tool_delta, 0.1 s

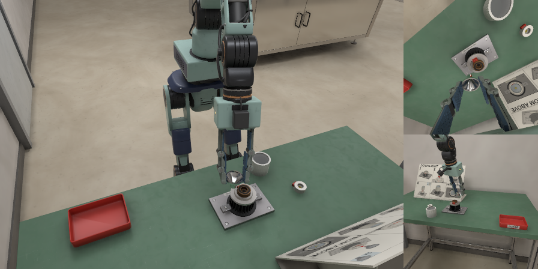R 92 506 456, 3 93 -36, 100 0 9, 41. Base. Camera 1506, 2 65 76, 100 -3 0

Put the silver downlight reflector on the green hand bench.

R490449512503500507490 B500500500
